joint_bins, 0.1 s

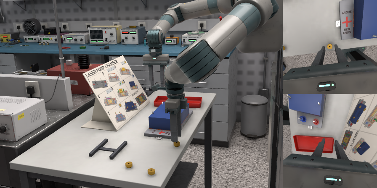R joints 78 40 -101 116 -107 77 -2, 506 -178 120, -1 0 -100, 99 -16 -1, 42. L joints 61 59 -101 130 -126 74 66, 380 283 44, 0 0 -100, -21 -98 0, 42. Torso joints 875. Base. Camera 282 1595 633, 17 -94 -29, -99 -16 -5

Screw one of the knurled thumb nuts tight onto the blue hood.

128 128 128 128 128 128 128 85 126 127 128 126 126 126 128 83 128 128 128 128
